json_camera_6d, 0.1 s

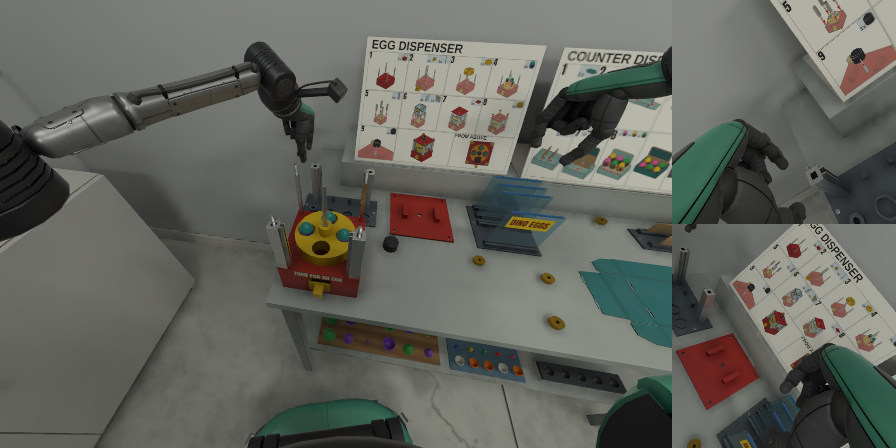R 358 -125 397, -3 67 74, -32 -71 63, 23, tips 15 20 124, 15 74 125, 6 43 74, -10 40 66, -21 39 60. L -72 -176 579, -1 67 74, -15 74 -66, 24, tips 15 -20 124, 15 -74 125, 7 -43 74, -10 -40 66, -21 -39 59. Base. Head -6 41. Camera 1295, 1 -66 -75
{"right": {"position": [0.358, -0.125, 0.397], "rotation": [-0.946, 0.225, -0.235, -0.325, -0.708, 0.627], "gripper": 0.023, "thumb": [0.015, 0.020, 0.124], "index": [0.015, 0.074, 0.125], "middle": [0.006, 0.043, 0.074], "ring": [-0.010, 0.040, 0.066], "little": [-0.021, 0.039, 0.060]}, "left": {"position": [-0.072, -0.176, 0.579], "rotation": [0.989, 0.119, -0.091, -0.149, 0.735, -0.661], "gripper": 0.024, "thumb": [0.015, -0.020, 0.124], "index": [0.015, -0.074, 0.125], "middle": [0.007, -0.043, 0.074], "ring": [-0.010, -0.040, 0.066], "little": [-0.021, -0.039, 0.059]}, "base": [0.000, 0.000, 0.000], "head": [-0.107, 0.723]}

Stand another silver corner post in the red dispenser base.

{"right": {"position": [0.386, -0.130, 0.400], "rotation": [-0.935, 0.253, -0.249, -0.355, -0.699, 0.621], "gripper": 0.023, "thumb": [0.015, 0.020, 0.124], "index": [0.015, 0.073, 0.125], "middle": [0.006, 0.044, 0.074], "ring": [-0.010, 0.040, 0.066], "little": [-0.022, 0.039, 0.059]}, "left": {"position": [-0.056, -0.176, 0.595], "rotation": [0.989, 0.117, -0.090, -0.147, 0.741, -0.655], "gripper": 0.023, "thumb": [0.015, -0.020, 0.124], "index": [0.016, -0.073, 0.125], "middle": [0.007, -0.043, 0.074], "ring": [-0.010, -0.040, 0.066], "little": [-0.022, -0.040, 0.059]}, "base": [0.000, 0.000, 0.000], "head": [-0.104, 0.722]}
